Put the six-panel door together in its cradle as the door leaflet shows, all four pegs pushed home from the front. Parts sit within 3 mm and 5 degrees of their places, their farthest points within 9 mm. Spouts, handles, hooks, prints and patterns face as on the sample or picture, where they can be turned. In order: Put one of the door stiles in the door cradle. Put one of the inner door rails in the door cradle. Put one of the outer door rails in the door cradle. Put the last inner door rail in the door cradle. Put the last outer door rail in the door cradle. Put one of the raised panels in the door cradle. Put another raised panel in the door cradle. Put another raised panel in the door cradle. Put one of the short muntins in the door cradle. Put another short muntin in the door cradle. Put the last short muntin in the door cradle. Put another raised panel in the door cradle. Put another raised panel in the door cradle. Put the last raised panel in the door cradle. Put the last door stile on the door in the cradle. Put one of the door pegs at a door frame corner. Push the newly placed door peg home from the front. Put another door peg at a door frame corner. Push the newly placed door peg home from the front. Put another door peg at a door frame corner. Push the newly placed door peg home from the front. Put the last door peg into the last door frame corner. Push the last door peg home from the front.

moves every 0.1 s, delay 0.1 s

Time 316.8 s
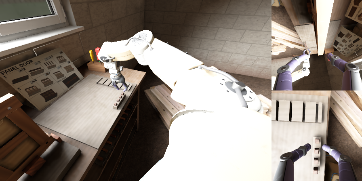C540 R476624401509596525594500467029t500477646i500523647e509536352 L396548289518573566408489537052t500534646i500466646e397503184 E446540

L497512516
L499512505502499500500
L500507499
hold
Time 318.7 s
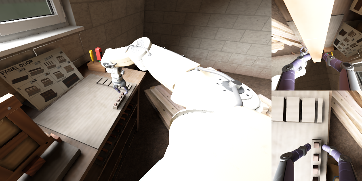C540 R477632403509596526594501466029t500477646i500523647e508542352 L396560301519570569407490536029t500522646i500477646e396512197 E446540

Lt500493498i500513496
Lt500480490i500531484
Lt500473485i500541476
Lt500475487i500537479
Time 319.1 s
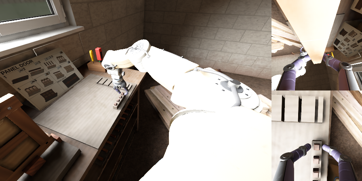C540 R477635403508596526594501466029t500477646i500523647e508544352 L397561303519570569407490536021t500518645i500481646e396513198 E446540

Lt500474487i500539478
hold
Lt500474486
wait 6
Rt500506500i500495500
hold
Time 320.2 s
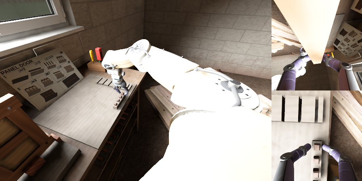C540 R477634403508596526594501466029t500477646i500523647e508543351 L397561303519570569407490536019t500517645i500482645e396513198 E446540

Rt500506500i500495500
Rt500506500i500495500
Rt500506500i500495500
Rt500506500i500495500
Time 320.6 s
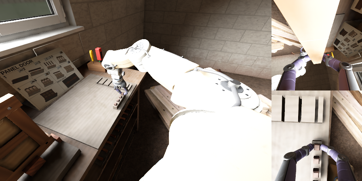C540 R477634403508596526594501466015t500485646i500517647e508543351 L397561303519570569407490536019t500517645i500482645e396513198 E446540

Rt500506498i500491497
Rt500518490i500473486
Rt500528482i500459472
Rt500531480i500456468
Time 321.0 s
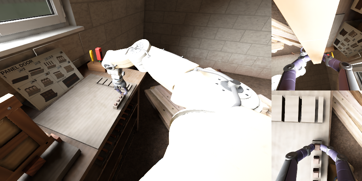C540 R477634403508596526594501466010t500488646i500515646e508543351 L397561303519570569407490536019t500517645i500482645e396513198 E446540

Ri500455468
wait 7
E506499
E524498
E553496
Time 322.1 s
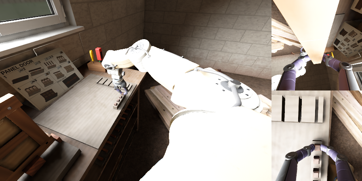C540 R477635403508596526594501466009t500489645i500514646e508543351 L397561303519570569407490536019t500517645i500482645e396513198 E446540

E585494
E614492
E636491
R501498497 E651490
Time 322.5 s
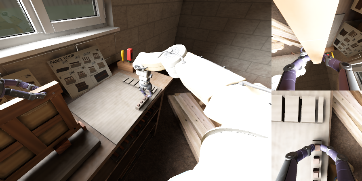C539 R532635402516596522579501439009t500489645i500514646e545544343 L425562331539570560423490563019t500517645i500482645e392513231 E464539

E656489
E651490
E637491
E616492
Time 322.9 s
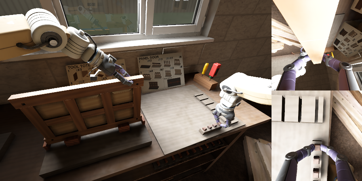C537 R632636345526596508524501403009t500489645i500514646e606545290 L504563356568570523478490597019t500517645i500482645e416514297 E502536

E587494
E554496
hold
hold
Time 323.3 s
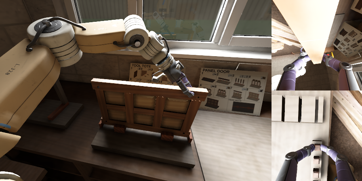C535 R669637279527596496481501402009t500489645i500514646e623546240 L557563342571570492521490597019t500517645i500482645e453515326 E527535

hold
hold
hold
hold
R497492498
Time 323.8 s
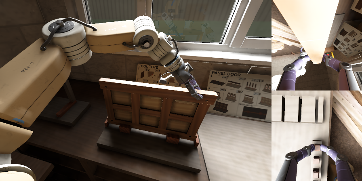C535 R671637273527596495478501403009t500489645i500514646e623546236 L561564340571570490524490596019t500517645i500482645e457515328 E529534

R497484498
R497473498
R495466499501501501500
R485471504505504503500
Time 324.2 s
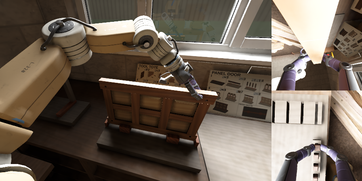C535 R670629273527596496478502403009t500489645i500515646e624541234 L561564340571570490524490596019t500517645i500482645e456515328 E529534

R473480508510508507500
R461492512515511511500t500529482
R451498516519514513500
R446502518521515514500
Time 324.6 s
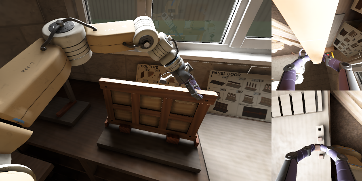C535 R660623277518598507467513407009t500489645i500515646e629536224 L561564340571570489524490596019t500517645i500482645e457515328 E529534

R443502520523516516500
R443503520524517516500
R443503519523517516500
R442503519523516516500
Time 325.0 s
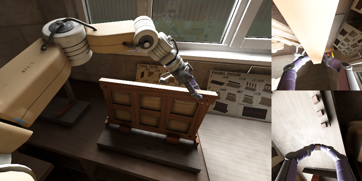C535 R633624288502592540438533428009t500489645i500514646e634542209 L561564340571570490524490596019t500517645i500482645e457515328 E529534

R440503520524517516500
R440503520523518516500
R441503520523519516500e495531502
R439503520523519516500
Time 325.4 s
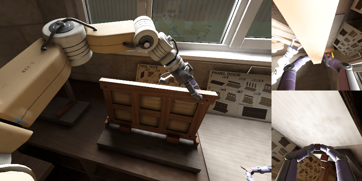C535 R608625298497573568416535459009t500489645i500514646e634553202 L561564340571570490524490596019t500517645i500482645e457515328 E529534

R438503519523519516500
R441503518522519515500e467575516
R445503516520519514500e446590513
R449505514518520514500e425589513
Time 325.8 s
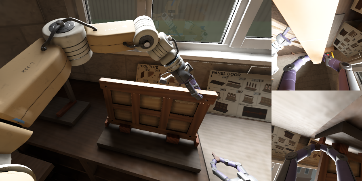C535 R583625307505548588403521494009t500489645i500514646e626575208 L561563340571570490524490596019t500517645i500482645e457515328 E529534

R452506514518520512500
R463505519514516509500
R477502525510512506500
R489501524506507503500
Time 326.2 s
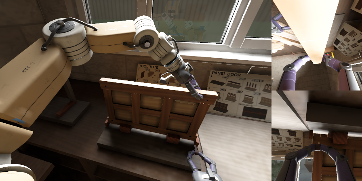C535 R566627316520530593402503521009t500489645i500514646e597604215 L561563340571570490524490596019t500517645i500482645e458515328 E529534

R498500517
R501499509
hold
hold
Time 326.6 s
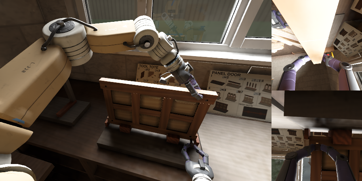C535 R565627322524527593403501525009t500489645i500514646e589606220 L561563340571570490524490596019t500517645i500482645e457515328 E529534

L498498499
hold
hold
R500499499
Rt500529483i500455467
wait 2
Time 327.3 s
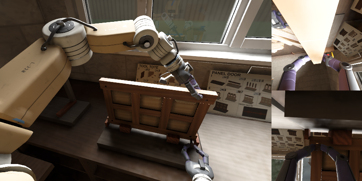C535 R565627322524527593403501525009t500489645i500514646e589606220 L561563340571570490524490596019t500517645i500482645e457515328 E529534

R499498500501498501500
R500498501501497501500
R501498503501497501500
R500498504
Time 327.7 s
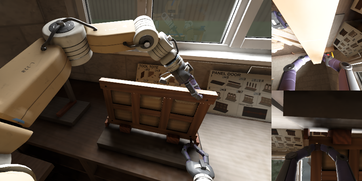C535 R566627323521526594402499522009t500489645i500514646e590605220 L561563340571570490524490596019t500517645i500481645e457515328 E529534

R500498505
R501498505
R501498505
R500498504
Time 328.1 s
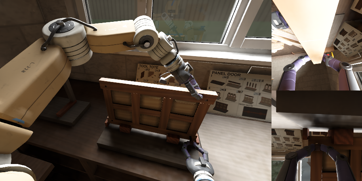C535 R566627325520526594402499521009t500489645i500514646e591604221 L561563340571570490524490596019t500517645i500482645e457515328 E529534

hold
hold
R501498506500499500500 L499499500
R502498509 L499501499
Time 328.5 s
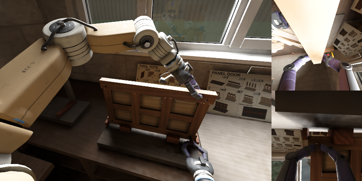C534 R566627326520526594402498521009t500489645i500514646e592604222 L561563341571570490524490596019t500517645i500482645e457515328 E529534

R502498511 L498502499
R502497512 L498503500
R502497512t500530481i500456470
R502498508
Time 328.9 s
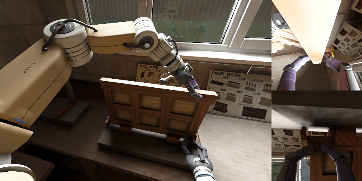C534 R567627329519526595402498520009t500489645i500514645e592604223 L562564341571569490524489596019t500517645i500482645e458516329 E529534

hold
R500497502 Lt500474487i500540477
L498503499
hold
Rt500524487i500465480
Rt500508496i500487495
R499498501t500499500i500501500
R499498500t500497500i500503500
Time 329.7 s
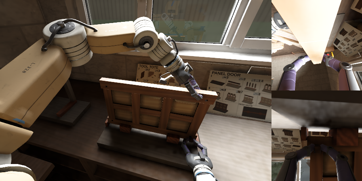C534 R567627330519527595402499520010t500488645i500515646e592603224 L562564341571569490524490596019t500517645i500482645e457516328 E529534

R499498498t500496500i500504500
R497497492500501500500t500493500i500505500
R494496485499502500500t500493500 L498503499501500501500
R494495483499503499500t500496501i500502501
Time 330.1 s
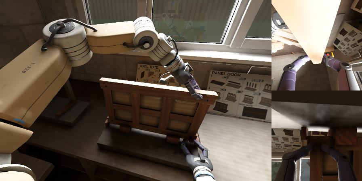C535 R567627328520527594402498521022t500482645i500520646e592604223 L561564341571569489524490596019t500517645i500481645e457516328 E529534

R494496485500503499500e495503499
R496497490
hold
hold
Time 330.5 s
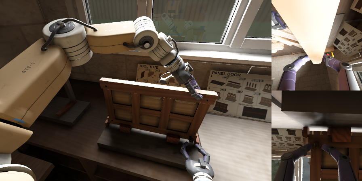C535 R565626323523527594403499524025t500479646i500521647e590605222 L562564341571569490525489596019t500517645i500482645e457515328 E529534

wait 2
Rt500506500i500494500
hold
Rt500506500i500494500
Rt500506500i500494500
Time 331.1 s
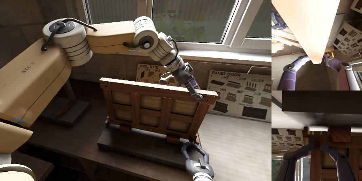C535 R565626323523527594403499524016t500484646i500516647e590605222 L561564341571569490525489596019t500517645i500482645e457515328 E529534

Rt500506500i500494500
Rt500506500i500494500
Rt500506500i500494500
Rt500505500i500494500
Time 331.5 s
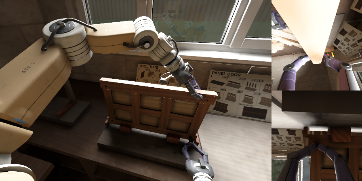C535 R565626323523527594403499524004t500490646i500511647e590605222 L561564341571569490525489596019t500517645i500482645e457515328 E529534

Rt500505498i500493497
Rt500515492i500478488
Rt500510495i500485493
Rt500504499i500494498
Rt500503499i500495498
hold
R500499500t500503498 L499503500
R500499503499500499500
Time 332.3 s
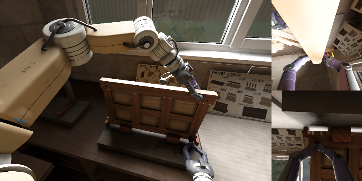C535 R565626323523527594403499524000t500494646i500507647e590605222 L561564341571569490525489596019t500517645i500481645e457515328 E529534

R501499506i500495498
R502499507
R502500508t500503498
R503500510
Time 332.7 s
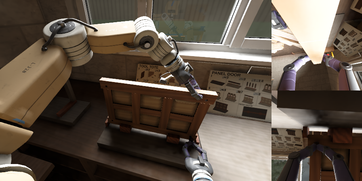C534 R565626325523528593403500524000t500494646i500506646e590605223 L562564341571569490524489596019t500517645i500482645e458515328 E529534

R505500513t500506497i500493497
R506500515i500493498
R505499515t500507498
R504499513i500493499
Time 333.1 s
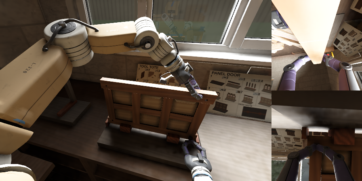C534 R566627329523528593403500524000t500493646i500505644e590604225 L562564342571569490524489596019t500517645i500482645e458516329 E529534

R504499512
hold
R504498511t500508498i500493499
hold
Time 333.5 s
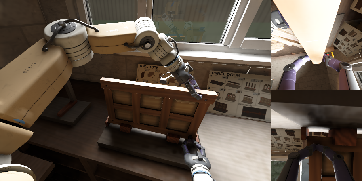C534 R567627330523528593403500524000t500493646i500504644e590604226 L562564342571570490524489596019t500517645i500482645e458516329 E529534

R503498510t500508497
hold
hold
Rt500509496i500492497
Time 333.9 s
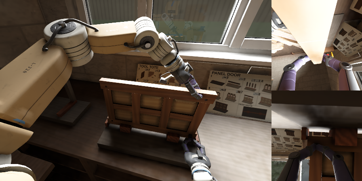C534 R567627331523528593403500524000t500493647i500504645e590603226 L562564342571569490524489596019t500517645i500482645e458516329 E529534

Ri500490497
Rt500510496i500489496
Rt500511495i500488495 L498503497
Rt500512495i500486494
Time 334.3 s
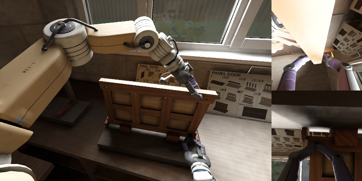C535 R567627331523528593403500524000t500493647i500505646e590603226 L562564341571569490524489596019t500517645i500482645e458515328 E529534

Rt500513494i500485493
Ri500484492
Rt500514493i500482491
Rt500507497i500492497 E497500
Rt500504498i500496499 E482501
Rt500503498i500497499 E456503
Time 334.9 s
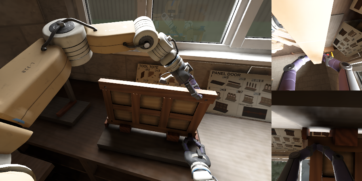C535 R567627331523528593403500524000t500494646i500505646e589603226 L561564341571569490524489596019t500517645i500482645e457515328 E529534

E424505
E395507
E371509
Ri500497498 E353510
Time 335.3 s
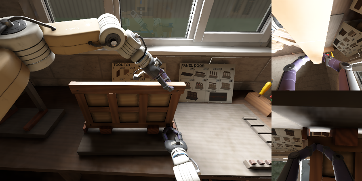C536 R537627346497528596400500497000t500493646i500505646e587603250 L529563353571569510497489599019t500517645i500482645e432515313 E513535

Rt500503498 E345511
E346511
Ri500497499 E358510
E376509
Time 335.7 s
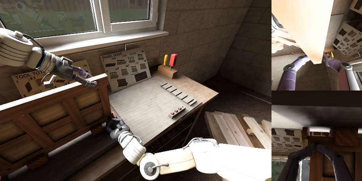C538 R458625344439528574423500437000t500493646i500506646e556602299 L447562345551569551437489577019t500517645i500482645e395514254 E475538

E403507
E436504
hold
hold
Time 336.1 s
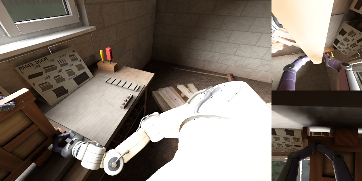C540 R410625313412528539460500408000t500493646i500506646e518601316 L400561309522569569409489540019t500517645i500482645e395513204 E449540

Ri500498499
hold
hold
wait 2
R503499499t500500499i500500499 L499501500
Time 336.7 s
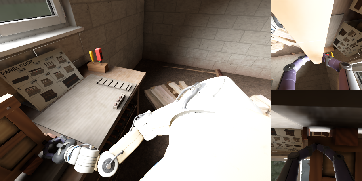C540 R406625308410528534464500407000t500493646i500506646e514601317 L396561303518569570407489536019t500517645i500482645e396513199 E446540

R504499498t500492500i500508501 L496500501
R505499498t500484500i500516501 L495499502
R506498498500501500500t500483500i500518501 L496497502
R509499496t500489500
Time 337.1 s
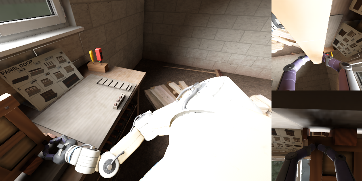C540 R407625308410528534464500407011t500485646i500513646e515601317 L394561304519570569407489536019t500517645i500481645e397513200 E446540

R514499495t500496500i500506500
R524498493500500500500i500501500
R532498495500500499500
R533498508499500497500t500501500
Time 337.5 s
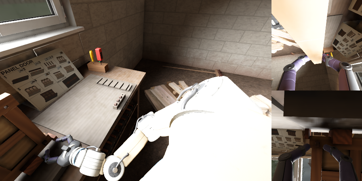C540 R414625306411528535464500407034t500475646i500525647e518603317 L394561304519570569407489536019t500517645i500481646e397513200 E446540

R531498524498500495500i500499500e524490530
R531496538498500494500e528480542 Lt500475488i500539477
R534496547497500492500t500501500i500499500e535470549
R535496549497500492500e539461549
